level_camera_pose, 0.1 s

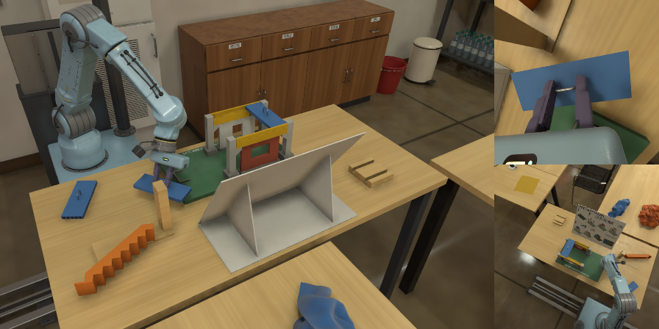R -239 724 881, -19 87 -46, -92 0 39, 27. Base. Camera 809, 1 60 80, 100 -2 0
R440681470481587454408500539027 B500500500

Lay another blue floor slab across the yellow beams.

R442679473473586457415500553018
